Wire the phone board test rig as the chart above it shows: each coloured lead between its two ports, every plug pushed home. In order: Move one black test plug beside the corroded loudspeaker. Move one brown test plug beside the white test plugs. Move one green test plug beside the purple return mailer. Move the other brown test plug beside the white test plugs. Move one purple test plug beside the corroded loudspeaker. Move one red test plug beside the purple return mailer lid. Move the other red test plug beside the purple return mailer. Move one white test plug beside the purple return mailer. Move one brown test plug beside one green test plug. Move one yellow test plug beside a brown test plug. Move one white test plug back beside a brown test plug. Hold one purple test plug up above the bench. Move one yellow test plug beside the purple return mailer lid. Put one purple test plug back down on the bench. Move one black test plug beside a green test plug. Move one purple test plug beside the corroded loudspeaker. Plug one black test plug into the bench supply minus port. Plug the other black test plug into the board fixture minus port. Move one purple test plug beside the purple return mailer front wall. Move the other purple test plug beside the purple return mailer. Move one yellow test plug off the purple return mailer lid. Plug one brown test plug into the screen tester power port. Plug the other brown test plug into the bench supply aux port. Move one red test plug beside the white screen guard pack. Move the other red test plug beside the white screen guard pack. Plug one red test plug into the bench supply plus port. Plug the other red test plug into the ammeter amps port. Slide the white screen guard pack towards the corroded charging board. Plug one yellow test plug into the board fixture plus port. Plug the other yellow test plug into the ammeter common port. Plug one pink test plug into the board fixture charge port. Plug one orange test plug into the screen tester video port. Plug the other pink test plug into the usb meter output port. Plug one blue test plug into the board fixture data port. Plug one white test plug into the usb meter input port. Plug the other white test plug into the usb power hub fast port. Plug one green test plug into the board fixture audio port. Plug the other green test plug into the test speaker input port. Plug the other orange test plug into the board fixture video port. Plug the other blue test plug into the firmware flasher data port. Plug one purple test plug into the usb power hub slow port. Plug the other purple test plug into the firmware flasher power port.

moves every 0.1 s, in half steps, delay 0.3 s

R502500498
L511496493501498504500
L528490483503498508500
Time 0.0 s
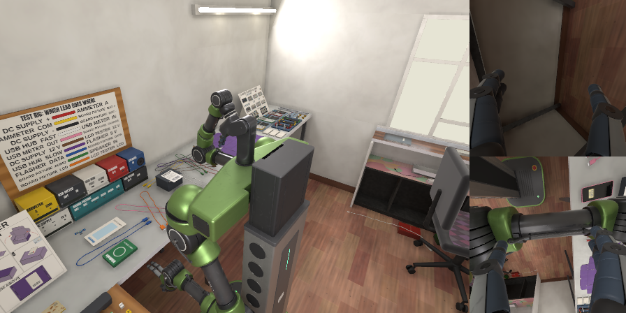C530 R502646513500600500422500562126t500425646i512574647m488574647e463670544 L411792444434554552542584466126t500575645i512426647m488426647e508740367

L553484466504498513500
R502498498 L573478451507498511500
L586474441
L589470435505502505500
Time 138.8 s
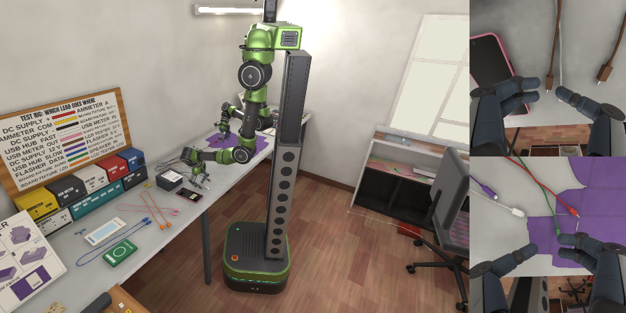C530 R486712663504600503546496589027t500478629i512522631m488522631e547652611 L451737562499600496574504568021t500519630i512481630m488481631e515655522

L502516500
hold
Lt500502502
hold
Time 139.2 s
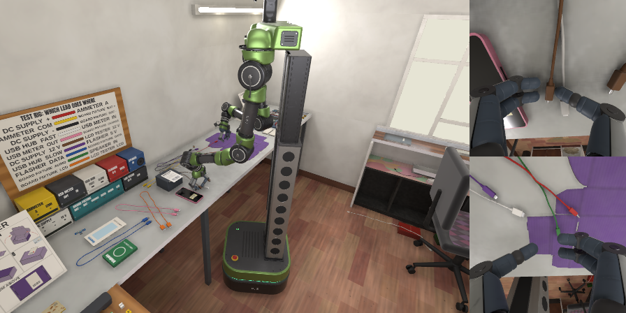C530 R486712663504600503546496589027t500478629i512522631m488522631e547652611 L451743562499600496575504566020t500519629i512481630m488481631e513654523

Lt500503503
Lt500503504
Lt500498503i500505500m500505500
Lt500498502
Lt500497502i500505500m500505500
L499510496t500497502i500505500m500505500
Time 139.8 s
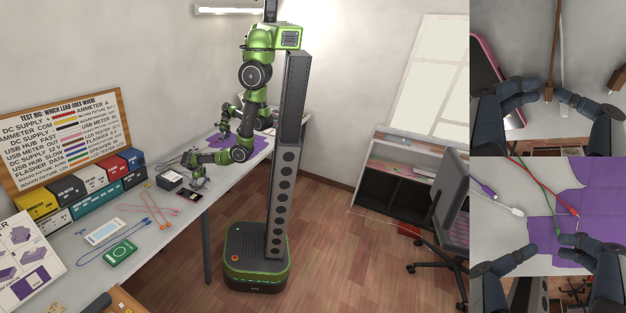C530 R486712663504600503546496589027t500478629i512522631m488522631e547652611 L451743562499600496575503566019t500518627i512481630m488481631e512654523

Li500505500m500505500
Lt500497502i500505500m500505500
Lt500500501i500501499m500502499
Lt500496499i500503498m500504498
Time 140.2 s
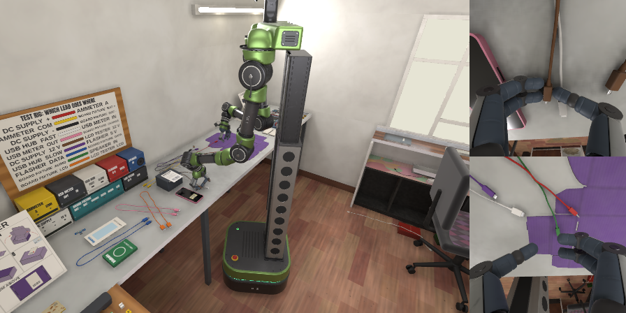C530 R486712663503600503546496589027t500478629i512522631m488522631e547652611 L451743562499600496575503566011t500515628i512487630m488487631e513654523

Lt500493497i500506496m500506496
Lt500492497
hold
Lm500506497
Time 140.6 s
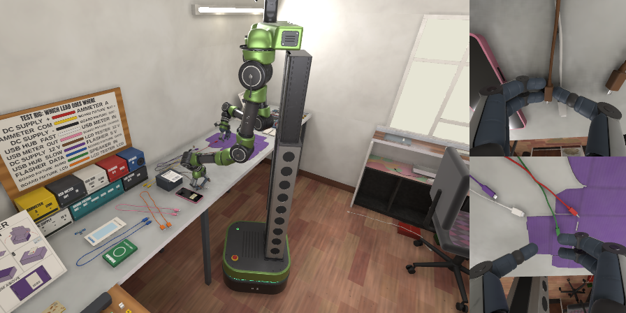C530 R486712663503600503546496589027t500478629i512522631m488522631e547652611 L451743562499600496575503566009t500515628i512489631m488489631e513654523

hold
hold
L499498496
L498484498
L498464504
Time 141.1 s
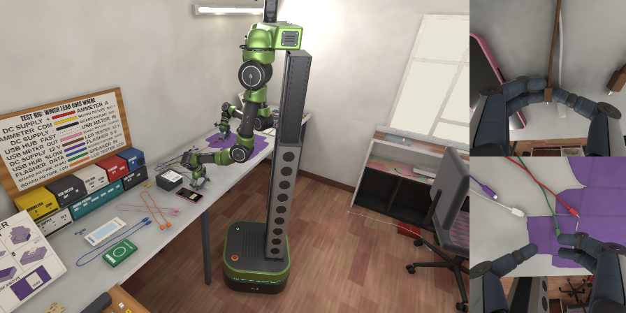C530 R486712663503600503546496589027t500478629i512522631m488522631e547652611 L451743562499600496575504566007t500513627i512490630m488490630e512654523

L495440511t500495498i500505498m500505498
L491416523t500496499i500504498m500504498
L486398532500498502500
L480390542500496500500t500496498
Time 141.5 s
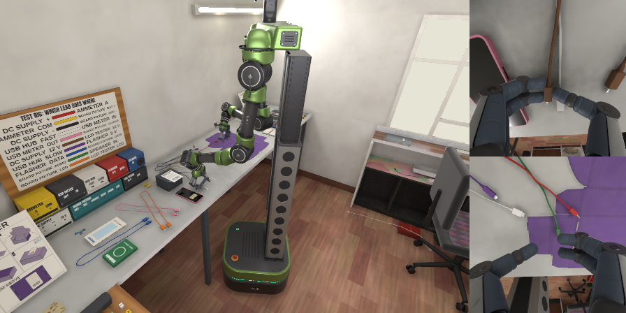C530 R486712663504600503546496589027t500478629i512522631m488522631e547652611 L451741562499600496574504567007t500513628i512489630m488490630e513654522

L476388547500494500500t500494497i500505497m500505497
L475390555500490500500i500506497m500506497
L478392560500486500500
L485398571500480500500t500494497
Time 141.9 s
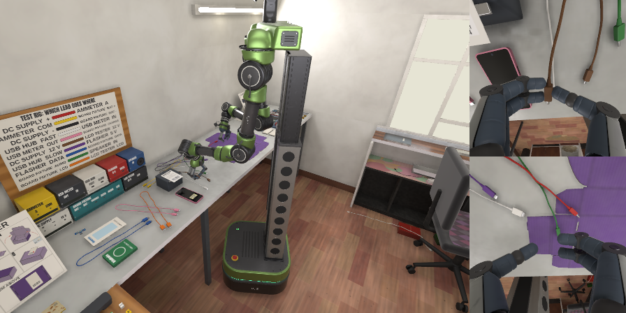C530 R486712663504600503546496589027t500478629i512522631m488522631e547652611 L448725567498600496574504568007t500514628i512489630m488489631e514654523

L490404579502476500500t500496498i500504498m500504498
L498418593502472500500
L503430601502468500500
L512450610500462498500
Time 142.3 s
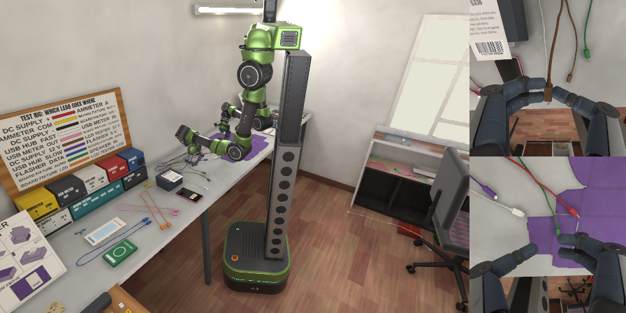C530 R486712663504600503546496589027t500478629i512522631m488522631e547652611 L444707578498600495568505573007t500513628i512489630m488490631e510654526

L517470615500458498500
L528504610502454500500
L538536598502452500500t500495497i500505497m500505497
L550568563502454500500t500494497i500506497m500506497
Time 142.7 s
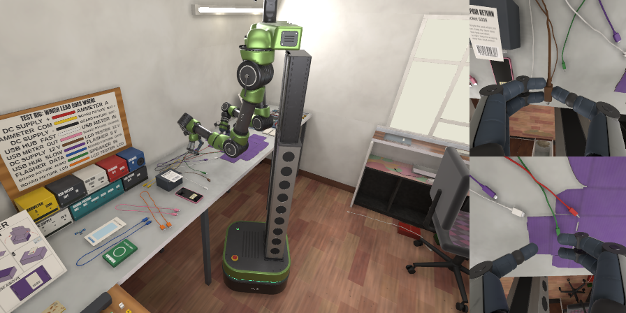C530 R486712663504600503546496589027t500478629i512522631m488522631e547652611 L444697594499600495553505585007t500513628i512489631m488490631e505652531

L559588530502460500500
L563602500502468502500
L563608482502476502500
L561612478502484502500
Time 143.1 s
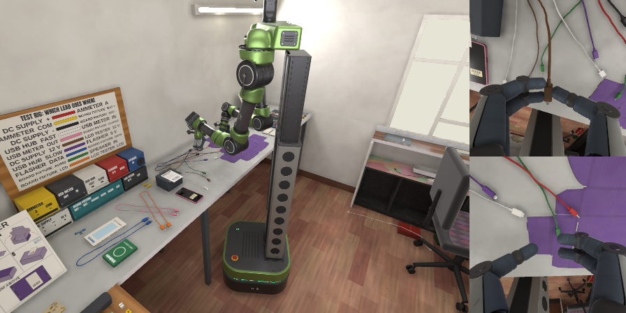C530 R486712664504600503546496589027t500478629i512522631m488522631e547652611 L450702609501600495529505595007t500513628i512489631m488490631e505652535

L559612479502490500500i500505497m500505497
L552606485502494500500t500496499i500504498m500504498
L546598488t500495498i500505498
L537586491t500494497i500506497m500505497
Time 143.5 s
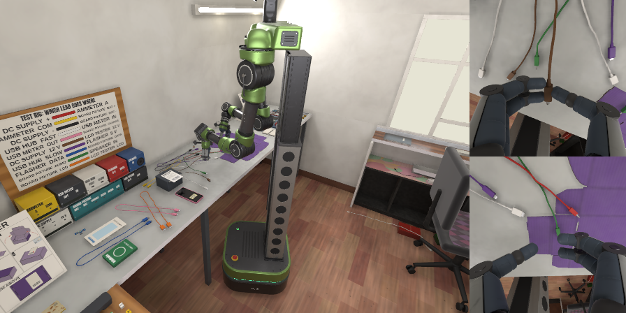C530 R486712663504600503546496589027t500478629i512522631m488522631e547652611 L460720608501600495516504599007t500513628i512489631m488490631e513654530

L531576492t500493496m500506497
L521560495t500495497i500505497m500505497
L512546498t500496498m500504497
L506526499
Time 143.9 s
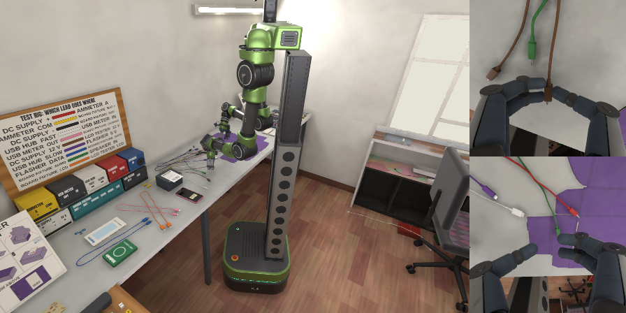C530 R486712663504600503546496589027t500478629i512522631m488522631e547652611 L467734606502600496514504599007t500513628i512489631m488490631e516654527

Lm500504498
Li500504498
hold
hold
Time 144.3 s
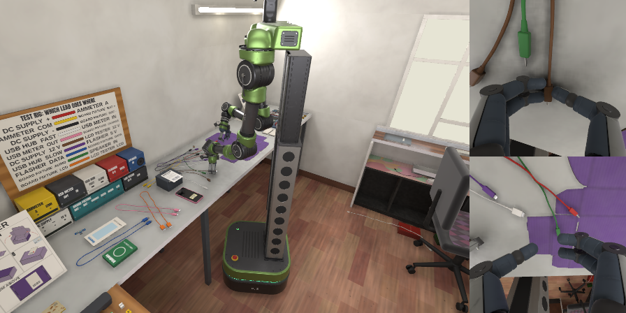C530 R486712663504600503546496589027t500478629i512522631m488522631e547652611 L469743606502600496514504599007t500513628i512489631m488489630e516654528

hold
hold
Li500505497
Lt500495498m500505497
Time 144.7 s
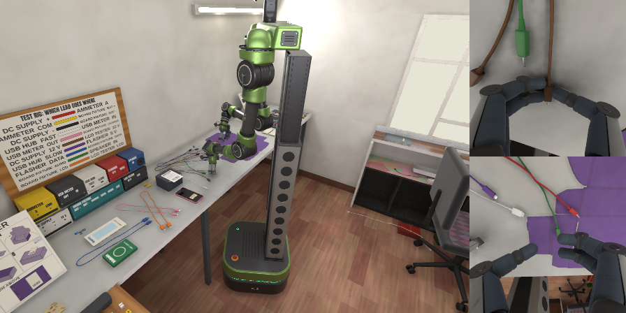C530 R486712663504600503546496589027t500478629i512522631m488522631e547652611 L469743606502600496514504599007t500513628i512489631m488489631e516654528

Li500506497m500506497
Lt500494497
hold
hold
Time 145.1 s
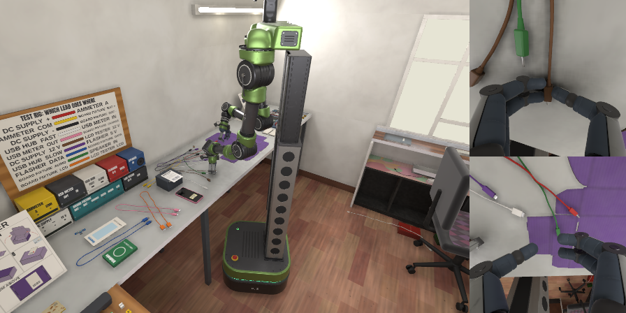C530 R486712663504600503546496589027t500478629i512522631m488522631e547652611 L469743606502600496514504599007t500513628i512489631m488489631e516654528

Lt500496499i500505498m500504498
Lt500498499i500503498m500503498
L500500498500498500500t500499500i500501500m500501500
Lt500501500i500499500m500499500
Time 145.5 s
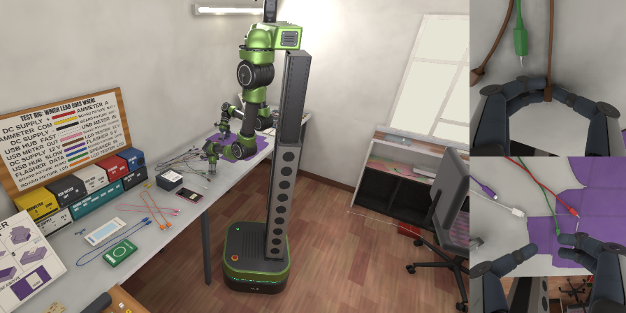C530 R486712663504600503546496589027t500478629i512522631m488522631e547652611 L469743606502600496514504599007t500513628i512489631m488490631e516654528

L502498500t500502500i500498500m500498500
L502492500t500504500i500497500m500497500
L502478498502504498500t500506500i500493499m500493499
L499460494504508497500t500506501
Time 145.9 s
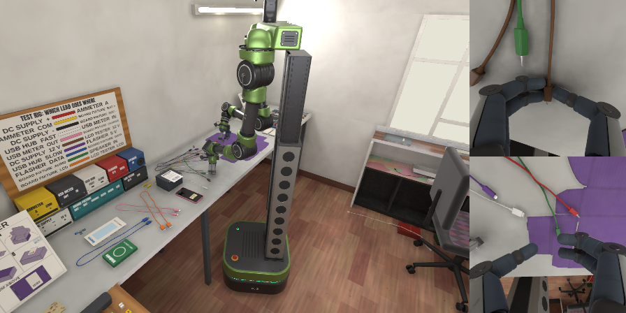C530 R486712663504600503546496589027t500478629i512522631m488522631e547652611 L469743606502600496514504599009t500514628i512488631m488488631e516654528

L492440485507518495500t500503501
L488426470506526497500i500498500m500498500
L486428440502540498500
L490442406498550502500
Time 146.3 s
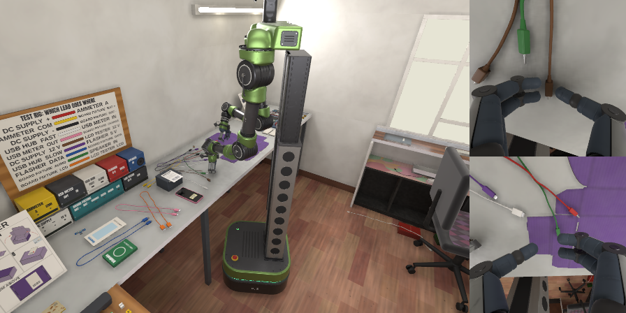C530 R486712663504600503546496589027t500478629i512522631m488522631e547652611 L469739605503600497516502599021t500520628i512482630m488482630e516654527

L492462374494562503500
L497478352493570505500
L496488340495578507500
L495492338497584510500
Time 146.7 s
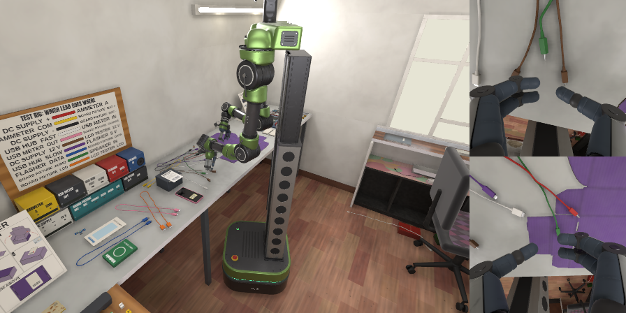C530 R486712663504600503546496589027t500478629i512522631m488522631e547652611 L467729595503600498537501593022t500520629i512481630m488481630e519655523

L495496338498586512500
L492498340498588516500
L492500340497586520500
L488500341497586524500
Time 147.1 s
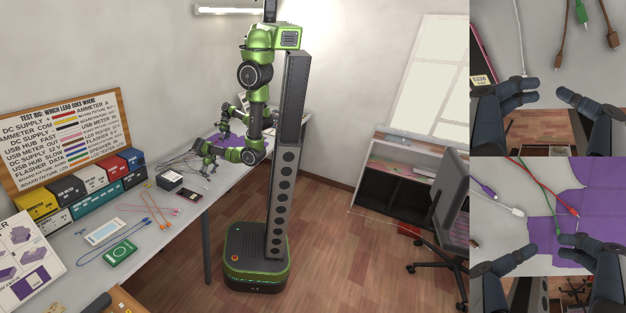C530 R486712663504600503546496589027t500478629i512522631m488522631e547652611 L465726570496600497573505568022t500520629i512481630m488481630e526655516

L484502343493588525500
L480502342487590523500
L480500340482592516500
L480498340477592503500
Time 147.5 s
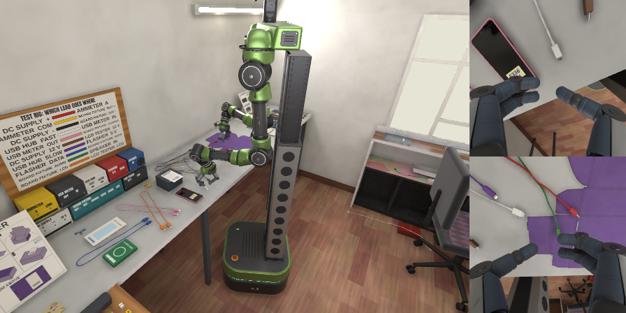C530 R486712663504600503546496589027t500478629i512522631m488522631e547652611 L463726545484599502595515527022t500520629i512481630m488481630e535654514

L482496344475588489500
L485496353475582479500
L489494367480570469500
L494494386484558466500
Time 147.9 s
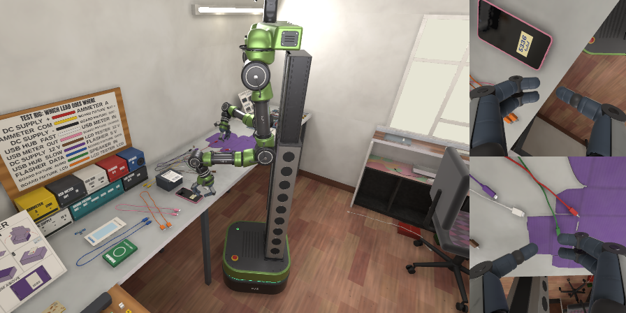C530 R486712663504600503546496589027t500478629i512522631m488522631e547652611 L459726520477597505594523476022t500520629i512481630m488481630e540653517

L493494410489546472500
L494494435492534483500
R502500500 L495496461495520491500
L499496480
